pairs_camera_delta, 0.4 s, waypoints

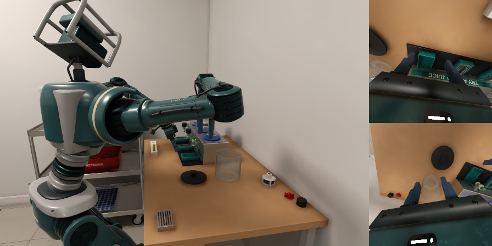R 88 38 890, 2 96 27, -67 -19 72, 50. L -51 129 1175, 34 89 29, -18 -24 95, 76. Base. Camera 504, 0 -97 -25

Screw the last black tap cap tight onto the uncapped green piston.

R: position x=+88 y=+40 z=-27 rotation rx=+1.7 ry=+12.0 rz=+0.5 | L: position x=-58 y=-18 z=-5 rotation rx=-0.1 ry=-0.1 rz=+0.3
